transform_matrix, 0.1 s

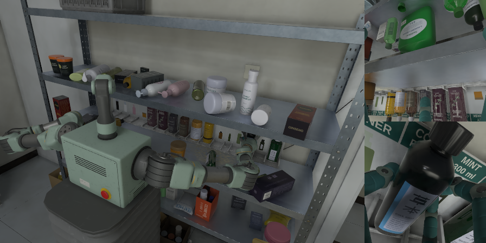R 797 -415 1088, 100 -2 -9, -2 -100 -1, 39, tips 0 -43 146, 9 17 140, -11 17 140. L 326 394 1026, 46 -24 -85, 2 96 -27, 142, tips 0 82 147, 71 -41 147, -71 -41 147. Base. Camera -475 -539 1766, 81 39 -44, 46 -89 5
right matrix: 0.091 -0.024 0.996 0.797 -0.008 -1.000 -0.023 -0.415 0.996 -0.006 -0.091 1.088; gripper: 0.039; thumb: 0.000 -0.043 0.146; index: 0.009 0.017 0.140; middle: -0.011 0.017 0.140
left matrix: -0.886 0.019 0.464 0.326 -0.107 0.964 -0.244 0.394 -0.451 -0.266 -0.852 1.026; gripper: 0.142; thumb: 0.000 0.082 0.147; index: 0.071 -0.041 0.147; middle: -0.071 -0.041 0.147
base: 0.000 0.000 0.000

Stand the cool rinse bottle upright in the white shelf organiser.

right matrix: 0.095 -0.012 0.995 0.813 0.001 -1.000 -0.012 -0.417 0.996 0.002 -0.095 1.084; gripper: 0.025; thumb: 0.000 -0.005 0.132; index: -0.002 -0.005 0.130; middle: 0.004 -0.005 0.127
left matrix: -0.885 0.019 0.464 0.326 -0.108 0.963 -0.246 0.394 -0.452 -0.268 -0.851 1.027
